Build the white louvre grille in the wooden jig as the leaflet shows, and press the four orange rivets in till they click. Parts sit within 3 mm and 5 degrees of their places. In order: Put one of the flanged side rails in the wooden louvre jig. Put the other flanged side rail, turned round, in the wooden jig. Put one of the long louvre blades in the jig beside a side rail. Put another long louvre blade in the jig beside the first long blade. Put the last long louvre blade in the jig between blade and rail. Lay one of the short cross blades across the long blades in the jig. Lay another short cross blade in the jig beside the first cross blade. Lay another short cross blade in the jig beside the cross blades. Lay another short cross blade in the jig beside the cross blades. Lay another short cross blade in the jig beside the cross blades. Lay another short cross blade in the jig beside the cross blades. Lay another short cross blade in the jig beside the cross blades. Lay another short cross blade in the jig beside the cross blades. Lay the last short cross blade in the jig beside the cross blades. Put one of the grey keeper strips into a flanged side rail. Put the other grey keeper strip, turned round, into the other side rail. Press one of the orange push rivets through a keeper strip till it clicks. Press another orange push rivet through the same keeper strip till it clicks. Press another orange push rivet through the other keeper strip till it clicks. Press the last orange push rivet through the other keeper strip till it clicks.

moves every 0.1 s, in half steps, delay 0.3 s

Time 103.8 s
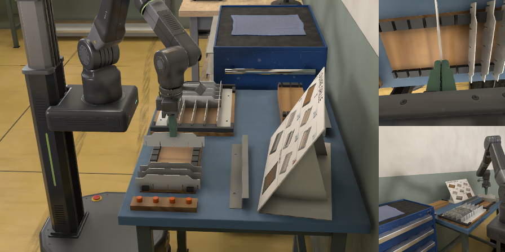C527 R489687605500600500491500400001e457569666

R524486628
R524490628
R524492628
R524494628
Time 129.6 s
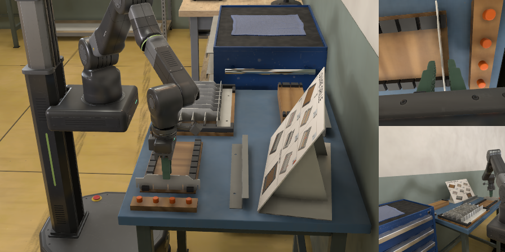C527 R484702568500600501491500400020e461591640

hold
hold
hold
R500488502
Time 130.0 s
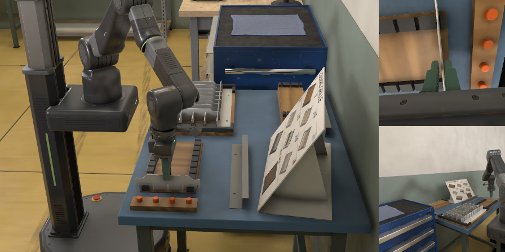C527 R484703568500600500491500400002e461591640

R500474502
R498460502
R499452504
R503444518
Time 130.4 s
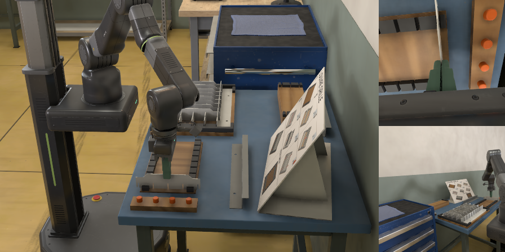C527 R485702568500600500491500400001e461591640

R506442542
R513450575
R518462604
R523474622
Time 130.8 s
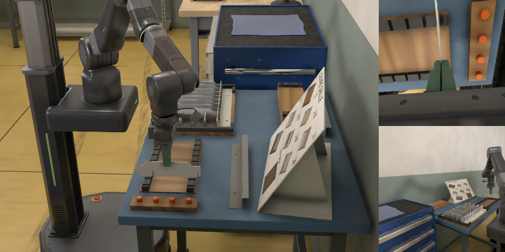C527 R485691570500600500491500400001e459586644

R523480624
R523484624
R523486626
R523488626
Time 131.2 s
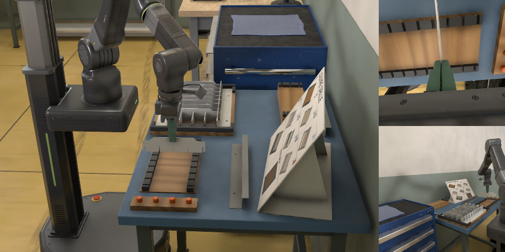C527 R489684593500600500491500400001e457573659

R521490626
R521494626
R523496626
R525498626
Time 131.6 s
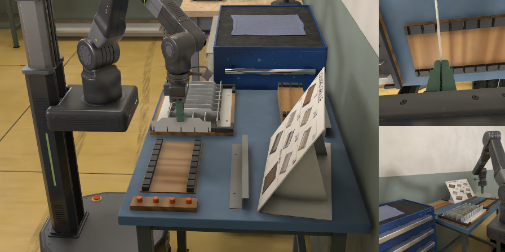C527 R494682619500600500491500400001e455564676

R523502624
R521514612
R518524594
R511532559
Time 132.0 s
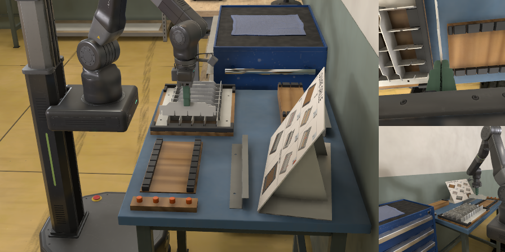C527 R499681646500600499491499400001e453558691

R504532528
R501520508
R500506502
hold
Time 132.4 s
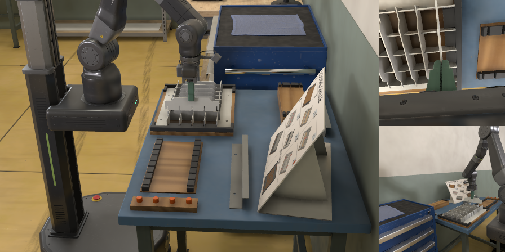C527 R502687663500600500491499400001e454557699

hold
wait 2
R500500498
hold
hold
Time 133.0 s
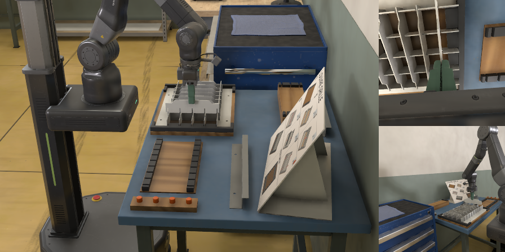C527 R502689664500600500491500400001e456558699

hold
R498508502
R500516502
R500520502
R500522500
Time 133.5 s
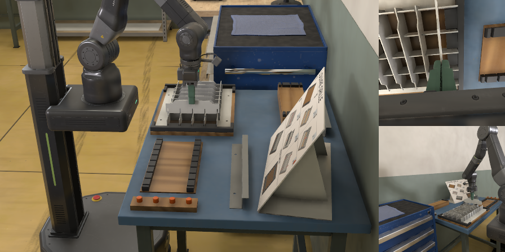C527 R502689663500600500491500400001e456558698

R498528500
R498534500
R498534500
R498528500
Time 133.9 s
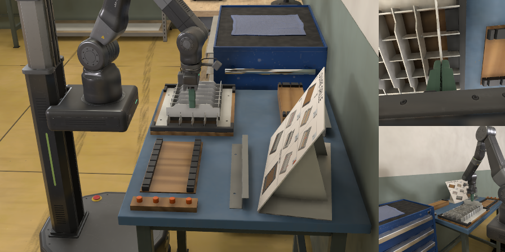C527 R502693663500600500491500400001e460560697

R498514500
hold
hold
R498500500500500500519
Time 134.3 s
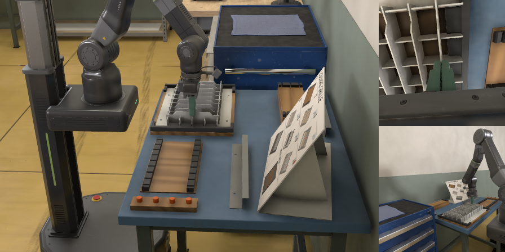C527 R502700663500600500491500400001e466563695

hold
hold
hold
R498500502
hold
